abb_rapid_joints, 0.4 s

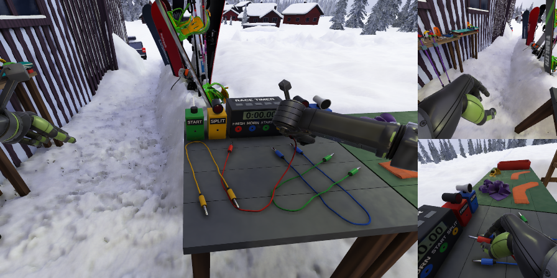R joints 101 43 -102 83 -134 86 -32, 655 -357 871, 65 1 -76, -2 -100 -3, 1, tips 15 36 124, 16 60 125, 6 45 63, -10 43 56, -22 41 51. L joints 66 56 -36 105 49 -83 90, 584 308 952, 46 -46 -76, -71 -71 0, 17, tips 15 -24 124, 15 -69 126, 6 -43 75, -10 -40 66, -22 -39 60. Torso joints 229. Base. Camera 106 -11 1220, 84 -10 -53, -11 -99 0
T_ROB_R: MoveAbsJ [100.5,43.2,-102.2,83.4,-133.5,86.3,-31.7], vmax, fine, tool0;
T_ROB_R: g_MoveTo 1.4;
T_ROB_R: Set_thumb [15.3,36.3,124.0];
T_ROB_R: Set_index [15.5,60.5,125.4];
T_ROB_R: Set_middle [6.4,44.8,62.8];
T_ROB_R: Set_ring [-10.1,43.3,55.6];
T_ROB_R: Set_little [-21.9,41.5,50.7];
T_ROB_L: MoveAbsJ [65.5,55.5,-36.4,104.6,49.1,-83.5,90.4], vmax, fine, tool0;
T_ROB_L: g_MoveTo 17.4;
T_ROB_L: Set_thumb [14.9,-24.0,124.4];
T_ROB_L: Set_index [15.2,-69.5,125.6];
T_ROB_L: Set_middle [6.2,-43.4,74.6];
T_ROB_L: Set_ring [-9.8,-40.0,66.4];
T_ROB_L: Set_little [-21.6,-39.1,59.9];
Set_torso [229.4];
Set_base [0.0,0.0,0.0];

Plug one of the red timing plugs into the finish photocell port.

T_ROB_R: MoveAbsJ [100.8,43.7,-102.2,84.4,-133.6,86.8,-31.4], vmax, fine, tool0;
T_ROB_R: g_MoveTo 0.0;
T_ROB_R: Set_thumb [16.8,50.0,119.2];
T_ROB_R: Set_index [17.2,47.4,120.7];
T_ROB_R: Set_middle [6.3,44.9,62.7];
T_ROB_R: Set_ring [-10.2,43.6,55.3];
T_ROB_R: Set_little [-21.5,41.5,50.7];
T_ROB_L: MoveAbsJ [65.5,56.0,-36.2,105.4,49.4,-83.7,90.7], vmax, fine, tool0;
T_ROB_L: g_MoveTo 17.6;
T_ROB_L: Set_thumb [14.7,-23.9,124.5];
T_ROB_L: Set_index [15.0,-70.0,125.5];
T_ROB_L: Set_middle [6.1,-43.7,73.8];
T_ROB_L: Set_ring [-10.0,-40.0,65.8];
T_ROB_L: Set_little [-21.0,-39.2,59.3];
Set_base [17.3,2.2,0.0];
